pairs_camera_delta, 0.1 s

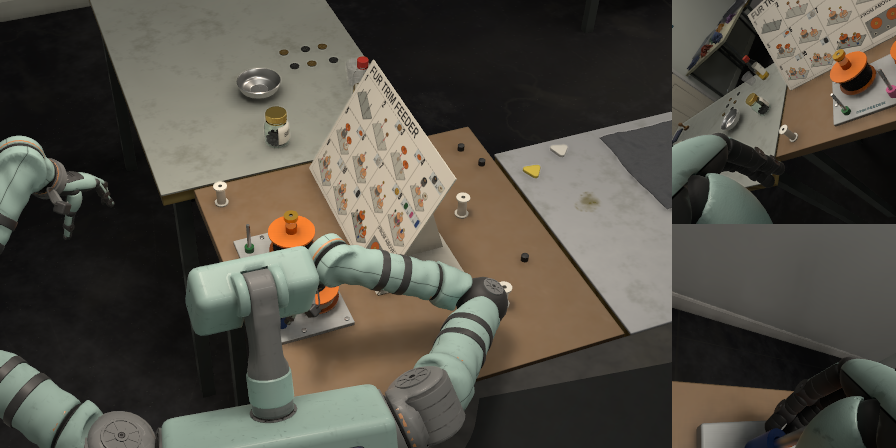R -100 171 1862, 0 73 68, -90 -29 31, 13, tips 14 27 104, 18 52 104, 4 52 105. L -425 -12 1738, 0 74 68, -54 57 -62, 81, tips 13 11 103, 18 -89 104, 4 -89 106. Base. Camera 1428, 0 -73 -68

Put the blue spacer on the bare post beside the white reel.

R: position x=+0 y=+1 z=+1 rotation rx=-0.1 ry=-0.3 rz=-0.4 grip=+2 thumb thumb_x=+0 thumb_y=-2 thumb_z=+0 index index_x=+0 index_y=+1 index_z=+0 middle middle_x=+0 middle_y=+1 middle_z=+0 | L: position x=+0 y=+0 z=+0 thumb thumb_x=+0 thumb_y=+0 thumb_z=+0 index index_x=+0 index_y=+1 index_z=+0 middle middle_x=+0 middle_y=+0 middle_z=+0 | base forward=+0 left=+0 turn_left=+0.0
